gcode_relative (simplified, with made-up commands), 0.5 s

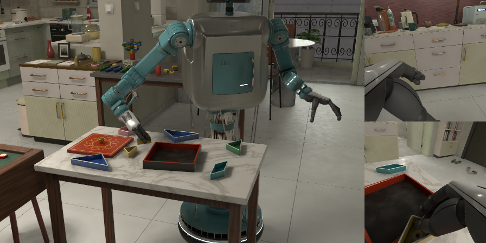R 314 -442 79, -3 54 -84, 100 1 -3, 0, tips 15 41 125, 24 54 125, 6 56 125. L 350 358 107, 61 -10 -78, -31 -94 -13, 96, tips 15 12 123, 21 -106 124, 4 -106 125. Base. Camera 1835 -654 668, -92 22 -32, 24 97 -1

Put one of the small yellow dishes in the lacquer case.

T1 G91 G1 X10.3 Y47.6 Z-11.4 A0.1 B0.0 C15.7 S0.0
